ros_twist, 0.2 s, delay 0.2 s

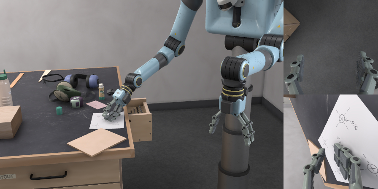R 509 -414 19, 82 -6 -57, -57 5 -82, 27. L 614 242 153, 0 0 -100, 0 100 0, 104. Camera 1586 677 685, -73 -59 -34, -62 78 -2

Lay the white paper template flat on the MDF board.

right_twist: {linear: {x: -0.002, y: -0.004, z: -0.002}, angular: {x: 0.00, y: 0.00, z: 0.00}}
right_gripper: {position: 0.026}
left_twist: {linear: {x: 0.000, y: -0.001, z: 0.000}, angular: {x: 0.00, y: 0.00, z: 0.00}}
left_gripper: {position: 0.104}
